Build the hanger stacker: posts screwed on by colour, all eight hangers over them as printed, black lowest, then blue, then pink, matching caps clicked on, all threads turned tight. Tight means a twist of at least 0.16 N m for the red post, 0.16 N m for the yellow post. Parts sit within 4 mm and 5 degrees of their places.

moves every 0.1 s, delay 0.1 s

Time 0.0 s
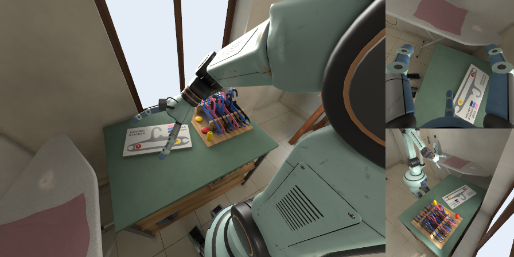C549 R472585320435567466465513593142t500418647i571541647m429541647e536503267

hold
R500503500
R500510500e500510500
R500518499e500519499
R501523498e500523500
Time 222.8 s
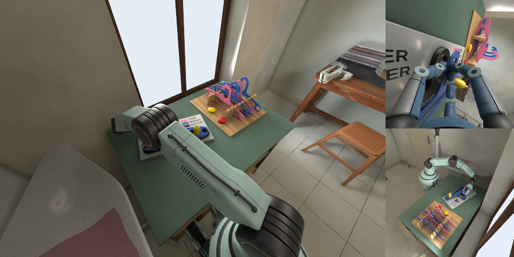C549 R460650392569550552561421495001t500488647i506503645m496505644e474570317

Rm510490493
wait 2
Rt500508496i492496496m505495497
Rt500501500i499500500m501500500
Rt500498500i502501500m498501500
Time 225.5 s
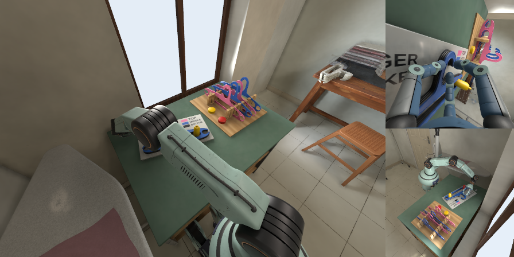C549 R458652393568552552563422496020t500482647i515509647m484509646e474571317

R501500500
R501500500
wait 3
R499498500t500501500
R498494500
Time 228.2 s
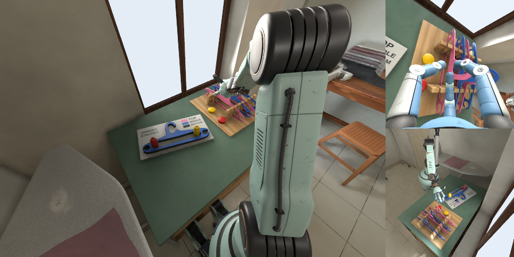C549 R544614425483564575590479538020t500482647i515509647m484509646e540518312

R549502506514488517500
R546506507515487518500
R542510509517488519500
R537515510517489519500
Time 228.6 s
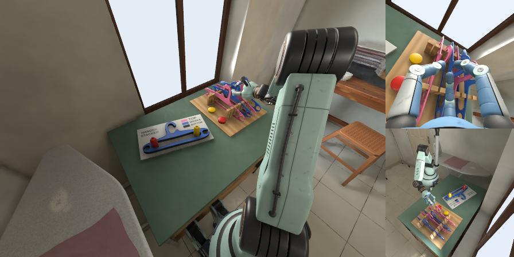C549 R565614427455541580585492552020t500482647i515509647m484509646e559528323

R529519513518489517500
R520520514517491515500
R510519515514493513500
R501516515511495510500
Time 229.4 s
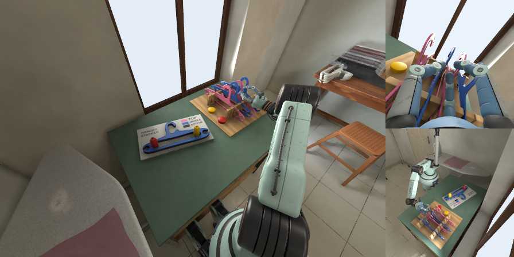C549 R577624437433492574574499567020t500482647i515509647m484509646e581567342

hold
hold
R497499504
R493498508
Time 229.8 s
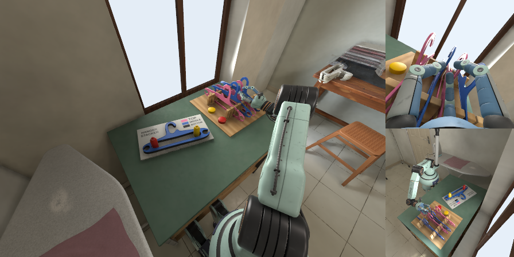C549 R577624437433492574574500567020t500482647i515509647m484509646e581567342

R490498512
R490498513
R492499509
R495500506
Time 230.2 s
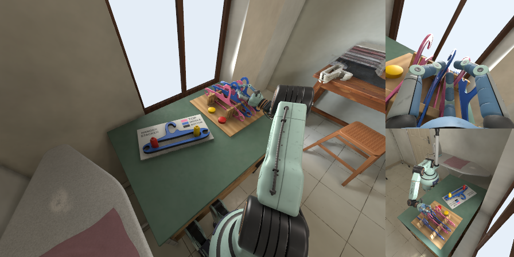C549 R573624442433492574574500567019t500482647i515509647m484508646e579568343

R497500503
hold
hold
hold
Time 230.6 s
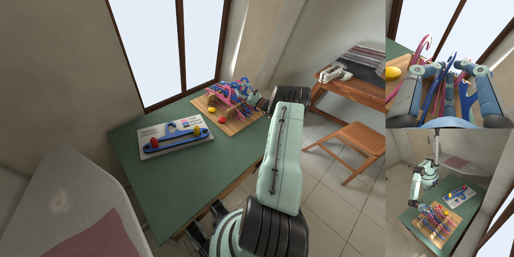C549 R572624443433492574574500567019t500482647i515509647m485509646e578569344

hold
Rt500505500i495497500m504498501
hold
Rt500505500i495497500m504498500
Rt500505500i495497500m506497500
Rt500503500i494497500
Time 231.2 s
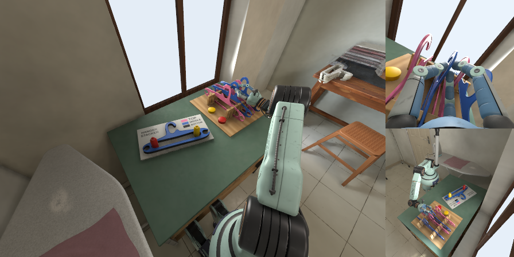C549 R572624443433492574574500567010t500487647i511506647m488507647e578569344

Rt500500499i494496499m505497499
Rt500504498i496497497m504497498
Rt500509496i491494494m509494494
Rt500514493i486491490m514491490
Rt500515492i485490489m515490489
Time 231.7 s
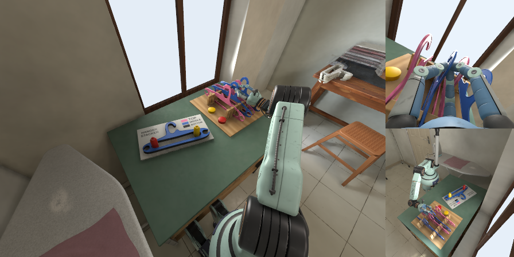C549 R572624443433492574574500567002t500489647i506505647m493505646e578569344

R500499500i485490489
R500497500m514491490
R500493500
R500483500
R500472500
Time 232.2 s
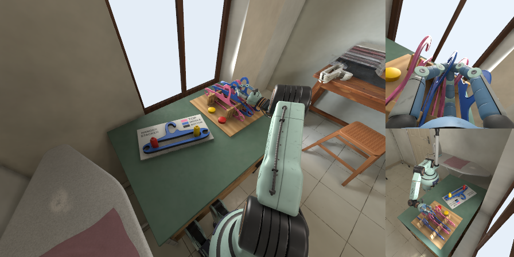C549 R572622443433492574574500567001t500489646i505505646m494505645e578568344

R499461502
R497453505
R492448510
R488446514
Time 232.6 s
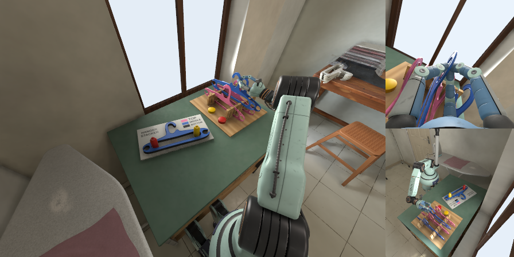C549 R571606445433492574574500567001t500489646i505505646m494505645e575557340

R484447519498500498500
R480449522497502496500
R475458520494506492500
R471468517491510488500
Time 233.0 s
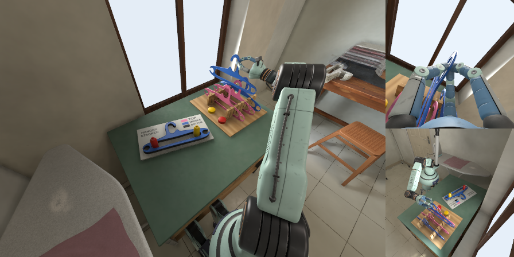C549 R565583453433496574575499567001t500489646i505505646m494505645e569547337

R467480511490515484500
R463491507490518481500
R460498503491520480500
R457503500492520480500
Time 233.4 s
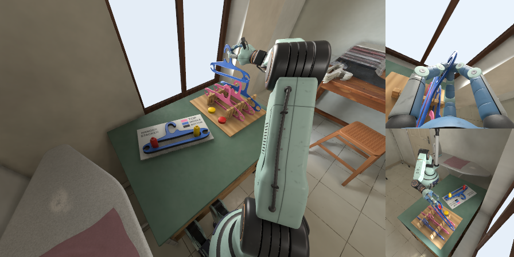C549 R551574459451520585585489552001t500489646i505505646m494505645e554532328

R455505497493519481500
R454506494494518482500
R454507490493517483500
R453509486493517483500
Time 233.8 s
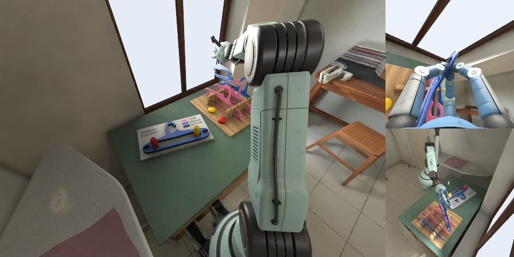C549 R533576458485538591590467529001t500489646i505505646m494505645e537523318

R452509483493517483500
R452511479492516483500
R451513474491515483500
R450514469491515482500
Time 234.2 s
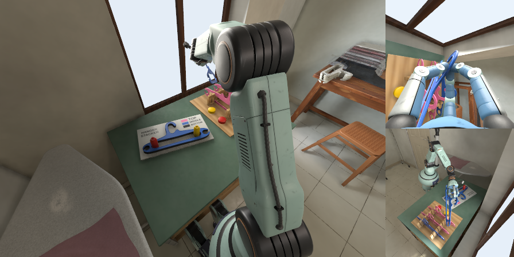C549 R513580450518547586584447512001t500489646i505505646m494504645e523523316

R450515466490515482500
R451518462490515482500
R453522459490514482500
R455524457490514482500
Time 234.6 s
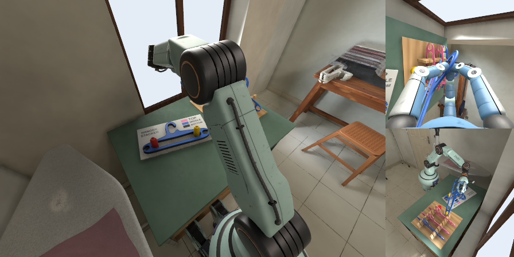C549 R492586435548549572568427504001t500489646i505505646m494504645e507532318

R458527456490513482500
R461530455491512482500
R464534455492511483500
R468537457492510485500
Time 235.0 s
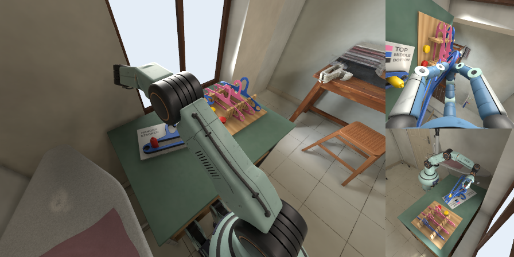C549 R473597414572542555547412505001t500489646i505505646m494504645e488550319

R475538464493508487500
R482537472495506490500
R489531481497503493500
R494523489498502496500
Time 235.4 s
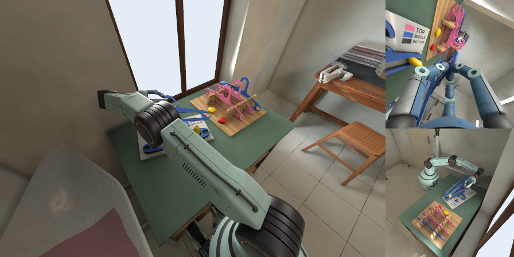C549 R462612397585531542531405509001t500489646i505505646m494504645e475570318

R498512496
R500505499
hold
hold
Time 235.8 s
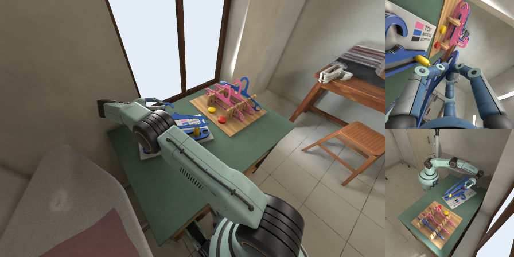C549 R460618394587529540527404510001t500489646i505505646m494504645e473576318

R501502501
R501505501500501499500
R501511500501502499500
R501517499502502499500i487489490
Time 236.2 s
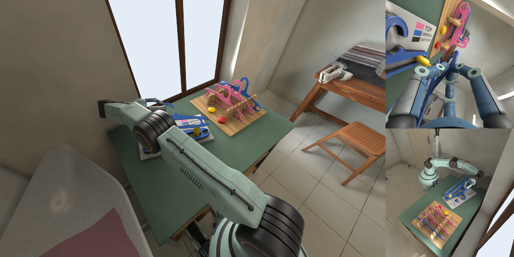C549 R461619395587529540527404510001t500489646i505505646m494504645e473578318

R502522498505503499500
R502526498507503500500
R500528498508501502500
R499527498507500505500
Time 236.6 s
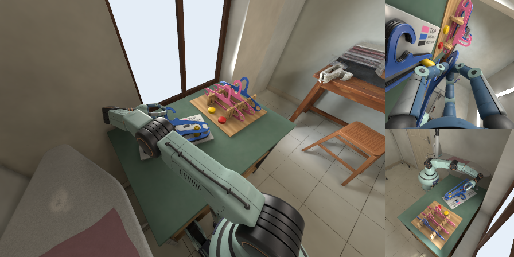C549 R462628394589525538527404502001t500489646i505505646m494504645e472586319

R499524498506498509500
R499522499505496513500
R498521499503495515500i486490490
R498520499502495516500
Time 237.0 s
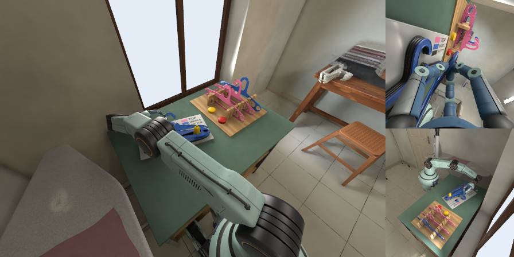C549 R461639393584532544538408493001t500489647i505504646m494504645e472582318

R499517499501495515500
R499515499501495514500
R499511499501496511500m512490492
R499507499500498507500
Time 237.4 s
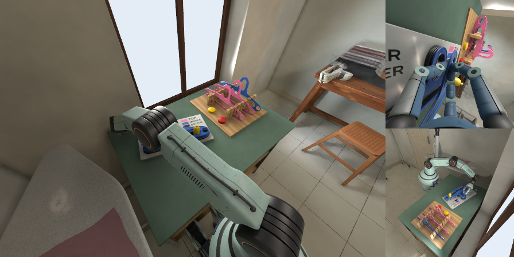C549 R460648393572547551557418495001t500488647i506504646m496506644e474571317

hold
R500501500
R500500500500499501500
hold
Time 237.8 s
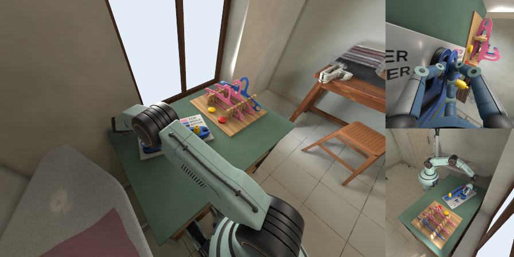C549 R460650393568551552562422496002t500488647i507503646m497506644e475568317

hold
Rt500512494i488494492m508492494
Rt500504498i496498497m503497498
R500500501t500499500i501500500m499500500
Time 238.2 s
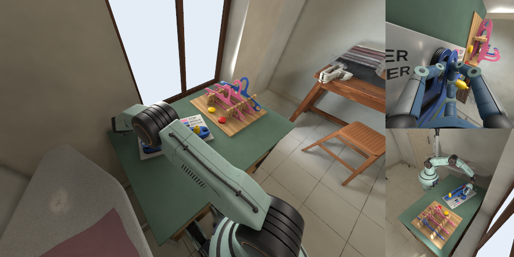C549 R460649393568552552562422496002t500488647i507503646m497506644e475568317

Rt500497500i502501500m497502500
Rt500496499i504502500m496503500
Rt500495499i506504500m492503502
Rt500496498i507505500m492502502
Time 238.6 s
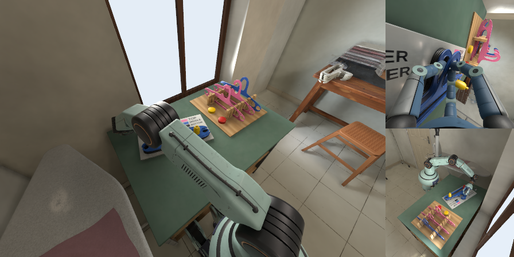C549 R460650393568552552563422496008t500484648i510505646m495508644e475568317

Rt500498499i504503500m493501502
Rt500501500i502502500m495500501
hold
hold
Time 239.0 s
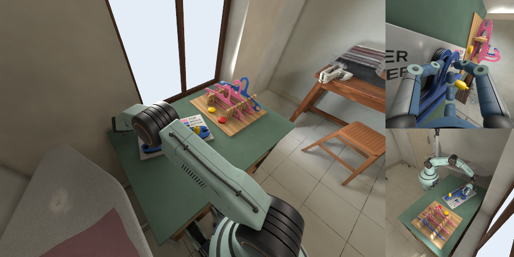C549 R460650393568552552563422496020t500480646i516509646m486509646e475567317

hold
R496500499
R493500498
R490503497
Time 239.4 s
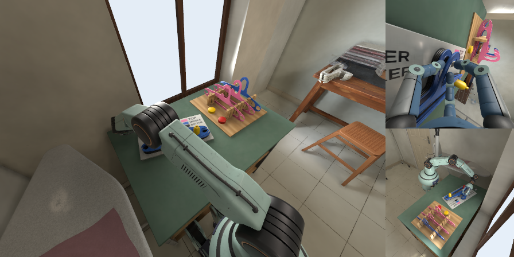C549 R458649393568552552563422496021t500481647i516509646m485509646e475568317

R490505497
R491505497
R493502498
R497501499t500501500
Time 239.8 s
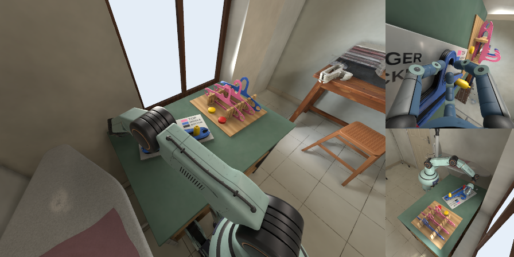C549 R455651391568552552563422496021t500481647i516509646m485509647e473572316

R502500501
R507500503
R510500504
R508500503
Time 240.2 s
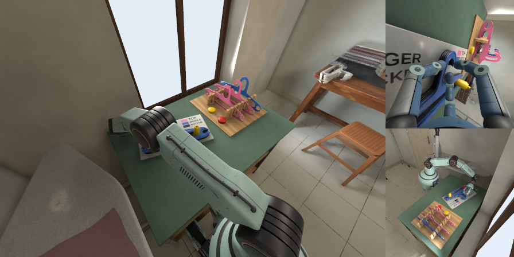C549 R456651392568552552563422496020t500482647i516509646m485509647e473571316

R504500502
R502500501
hold
hold
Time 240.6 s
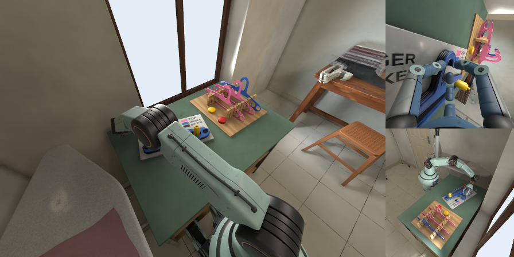C549 R458651393568552552563422496020t500482647i516509646m485509647e474570317

hold
R498498500
R497494500
R497486500502501500500
R498479503504501499500
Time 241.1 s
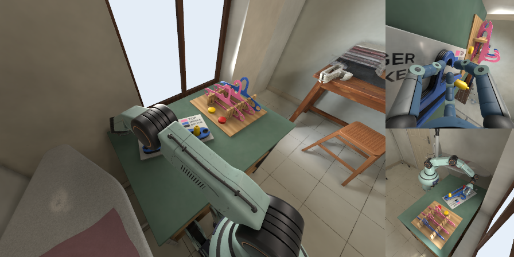C549 R457649393568552552563422496020t500482647i516509646m485509647e474570317

R503471511508500499500
R510465520513500498500
R518463529518500498500
R525464537523499497500
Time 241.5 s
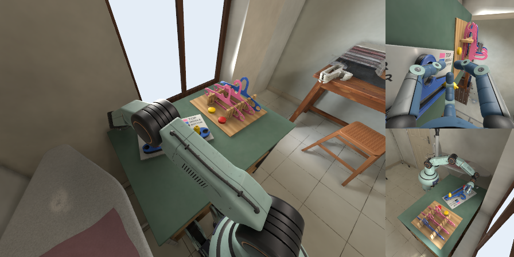C549 R460636399569542559561423484020t500482647i516509646m485509647e476565317

R530467542526498497500
R533471542526497498500
R535472543526495499500
R537473543525494499500
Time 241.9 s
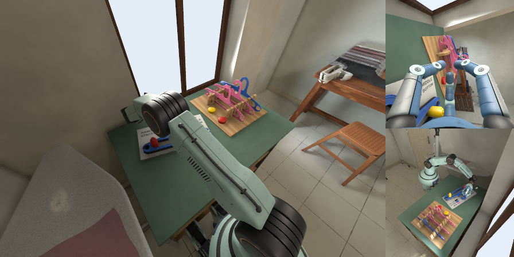C549 R473621418567515572561433458020t500482647i516509646m485509647e482562322

R540474542524492499500
R542474541523491499500
R543474538521490500500
R545474537519488501500
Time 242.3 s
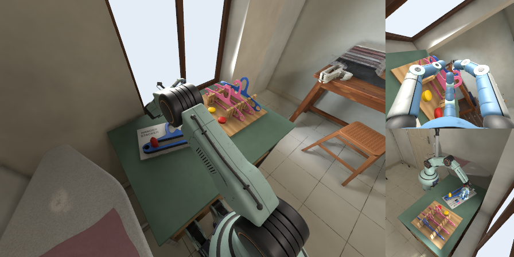C549 R490608437558488580566450445020t500482647i516509646m485509647e492561330

R547473535517486501500
R549473533516485501500
R550474529513484502500
R552475527511483502500
